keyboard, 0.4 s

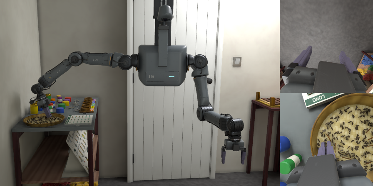R -651 567 2046, 34 94 0, -2 0 -100, 8. L 515 677 1516, 0 100 0, -100 0 4, 94. Base. Camera 1439, 0 19 98, 100 -1 0

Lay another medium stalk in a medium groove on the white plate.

R> r1 x8
